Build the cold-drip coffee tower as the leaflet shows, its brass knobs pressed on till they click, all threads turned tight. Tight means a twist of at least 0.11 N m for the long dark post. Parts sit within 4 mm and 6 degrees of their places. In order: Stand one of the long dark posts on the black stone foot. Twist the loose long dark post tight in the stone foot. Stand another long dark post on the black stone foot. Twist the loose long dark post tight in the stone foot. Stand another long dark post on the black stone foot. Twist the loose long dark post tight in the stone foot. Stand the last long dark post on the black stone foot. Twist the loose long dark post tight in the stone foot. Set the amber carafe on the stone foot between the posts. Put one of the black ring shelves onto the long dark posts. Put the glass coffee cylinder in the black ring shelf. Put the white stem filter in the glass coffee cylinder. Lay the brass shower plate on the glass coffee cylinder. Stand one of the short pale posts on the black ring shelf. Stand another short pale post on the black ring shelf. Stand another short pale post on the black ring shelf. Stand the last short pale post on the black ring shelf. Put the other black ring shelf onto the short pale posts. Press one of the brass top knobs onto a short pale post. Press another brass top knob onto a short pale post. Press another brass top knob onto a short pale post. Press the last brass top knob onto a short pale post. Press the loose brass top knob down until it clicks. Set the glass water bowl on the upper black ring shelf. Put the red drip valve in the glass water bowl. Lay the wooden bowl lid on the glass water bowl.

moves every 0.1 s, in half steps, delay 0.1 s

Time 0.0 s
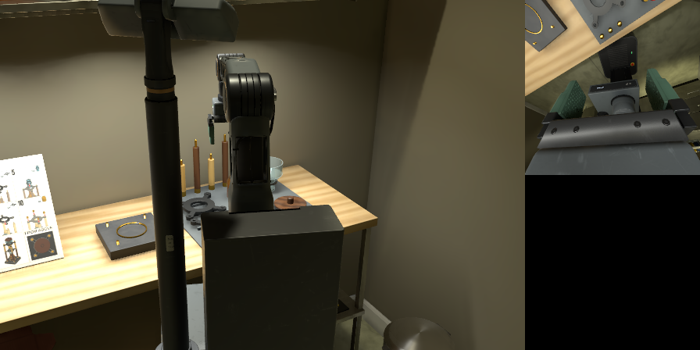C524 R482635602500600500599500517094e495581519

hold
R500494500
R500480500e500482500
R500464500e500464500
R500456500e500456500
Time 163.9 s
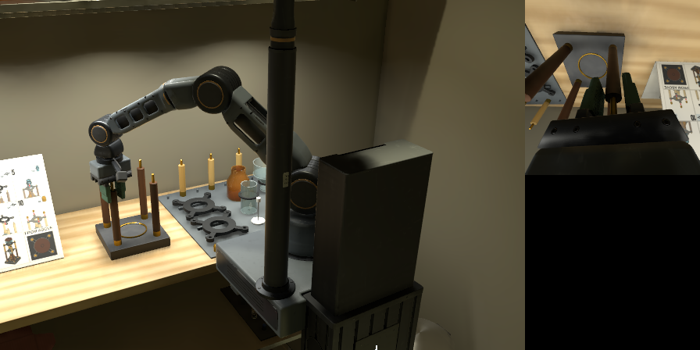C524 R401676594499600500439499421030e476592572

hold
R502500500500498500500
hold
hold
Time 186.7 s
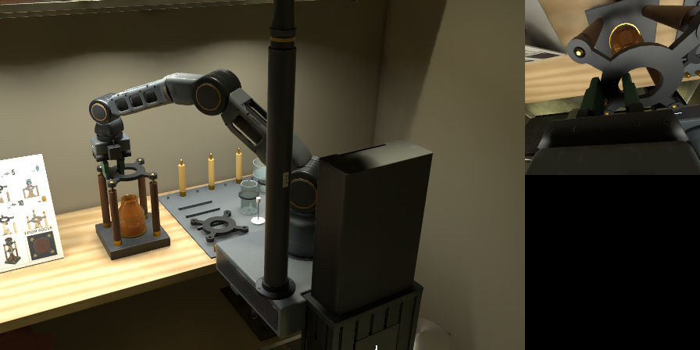C524 R398667609499600501588500547029e475596578

R500510500
R500510500
R500510500
R502510500
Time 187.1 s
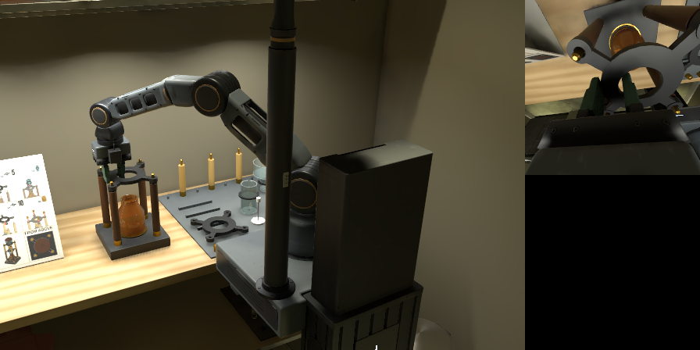C524 R398669609499600501588500547029e474596579

R502510500
hold
R500500500
hold
hold
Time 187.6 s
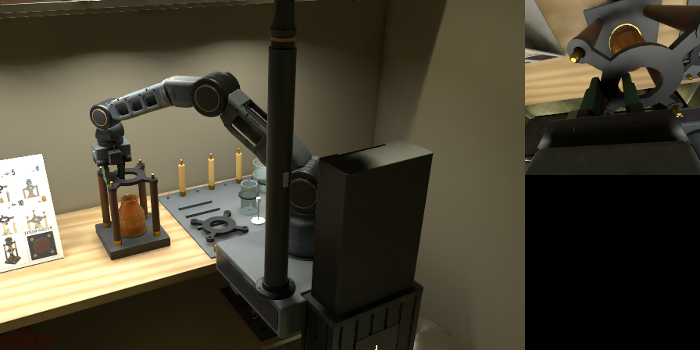C524 R398670609499600501588500547029e474597579

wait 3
R500500502500500500516
hold
hold
R502500500
hold
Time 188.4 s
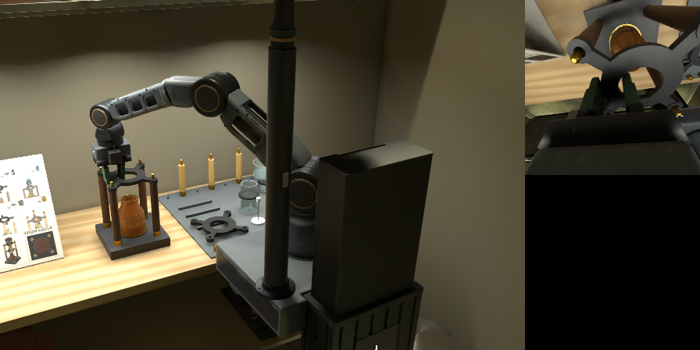C524 R398670609499600501588500547034e474597579

hold
R500490500
R504470503
R521464509
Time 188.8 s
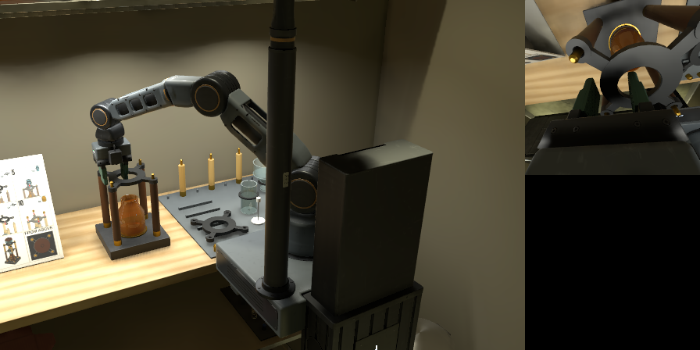C524 R398668610499600501588500547045e475595578

R547476522500502500500
R571484536500504500500
R595484550500504500500
R608490556500504500529
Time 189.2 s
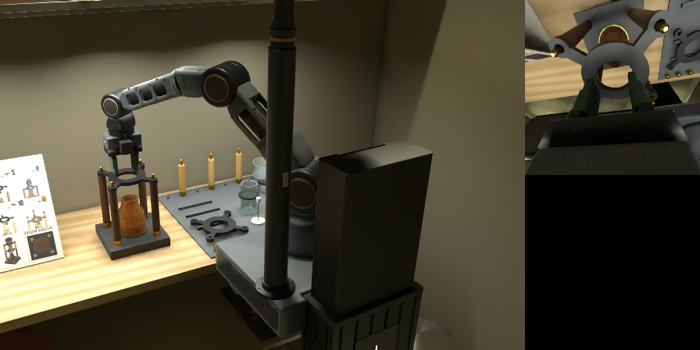C524 R410663616499600501589501546045e486586580

R612502557498504500500
R610514556498504498500
R606526556500504498500
R605538553500504498500
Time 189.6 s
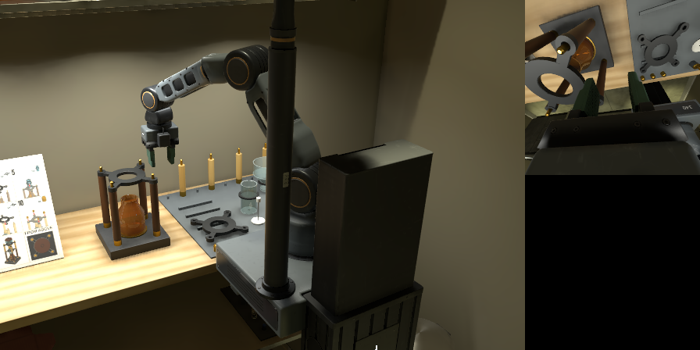C524 R435664629499600501590501543054e498579582

R605546554500504500500
R603550553500504500500
R601552553500506498500
R599554553
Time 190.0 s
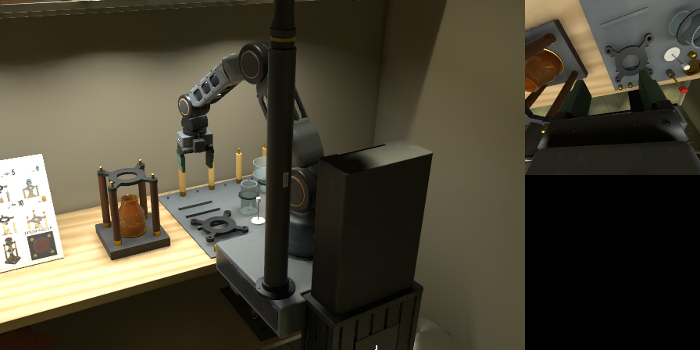C524 R455673640499600500591501540074e504578586

R599554553500504500500
R601550551500504500500
R599546551502504498500
R586538544502504498500
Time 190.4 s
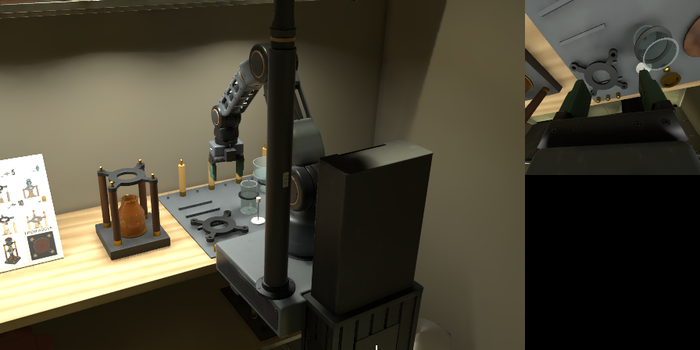C524 R480686653499600500593501537074e511582597

R563528535
R537516520500502500500
R515506508
hold
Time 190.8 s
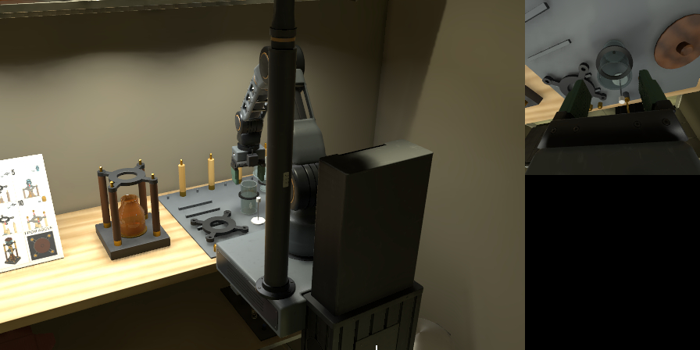C524 R492691660499600501594501535074e514584601

hold
hold
hold
R497524504
R497548506500500498500
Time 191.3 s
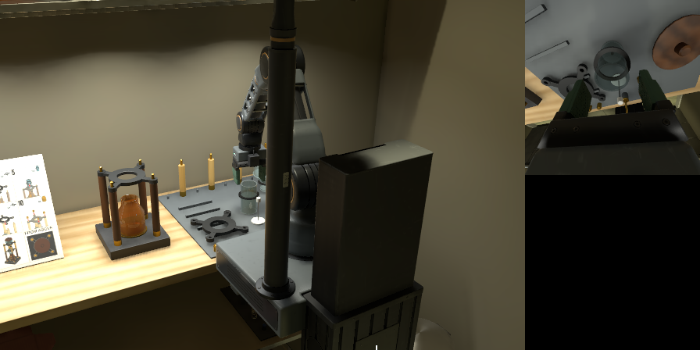C524 R492692660499600501594500535074e514585602

R497550504
R500536500500500500473
R500518500
hold
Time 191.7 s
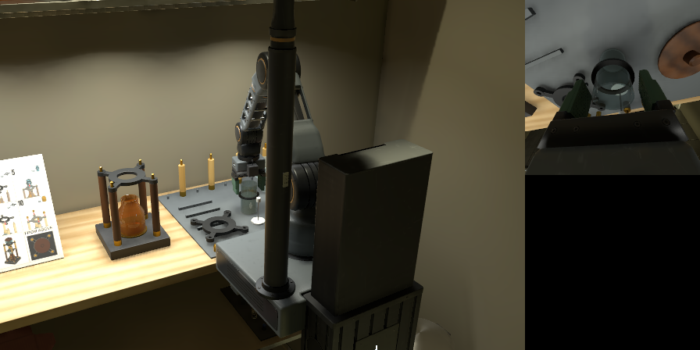C524 R492701660500600501594500535074e512589607

R500500500
hold
hold
hold
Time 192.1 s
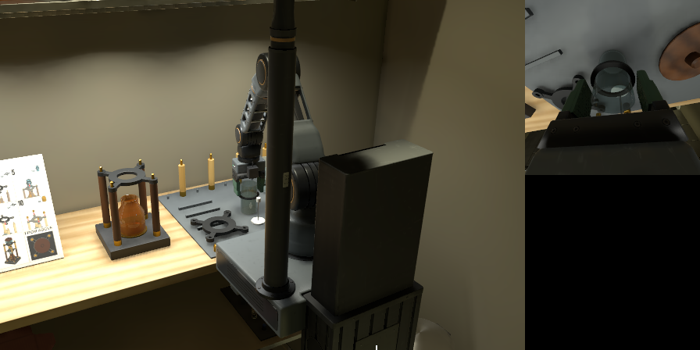C524 R492702661500600501594500535059e512589607

hold
hold
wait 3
R500472500
R500444500
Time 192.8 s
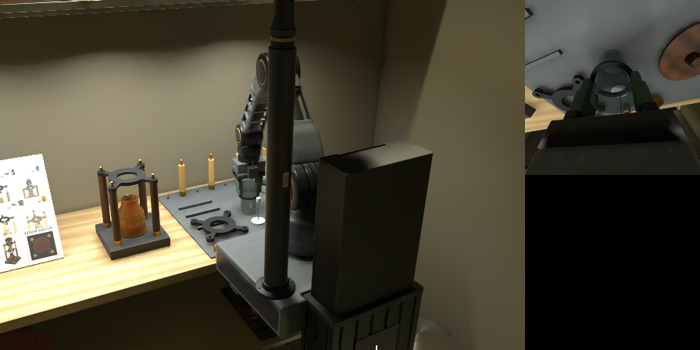C524 R492701661500600501594500535053e513588606

R500440498
R496446497500498500500
R478444488500490500500
R455438477500484500500
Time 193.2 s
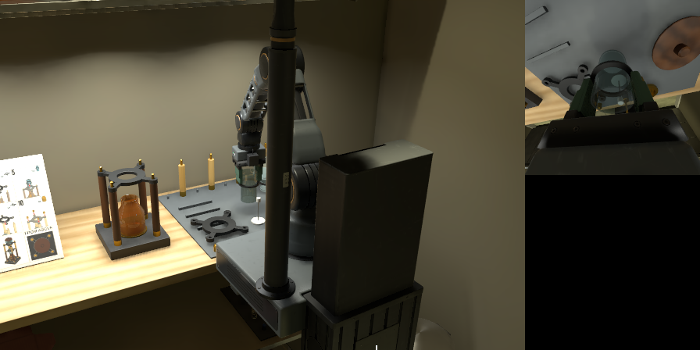C524 R492690660500600501593500536053e514583601

R433434465500480500500
R416432458500478500500
R408432453500478500500
R407434450500478500500
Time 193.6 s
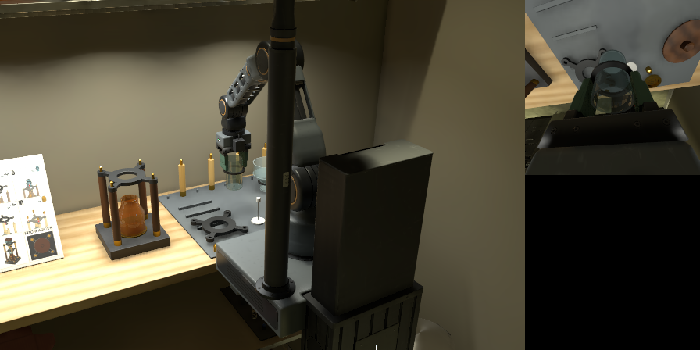C524 R475673651500600502586499551053e511577588

R405434450498476500500
R405436450498476502500
R405436450500476502500
R403436450500478500500
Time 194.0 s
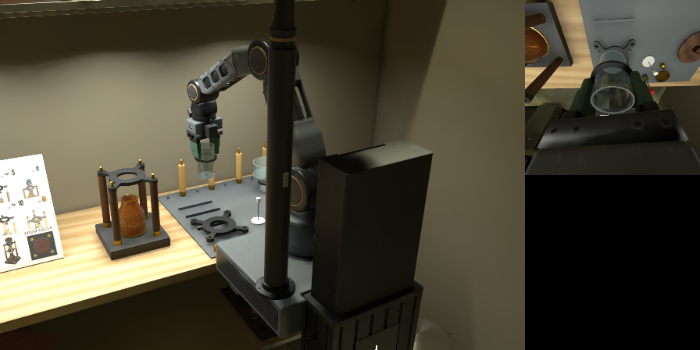C524 R454658640500600501576500566053e507575581

R403438450500478500500
R403442450500476500500
R399450449498474502500
R395466446498474502500
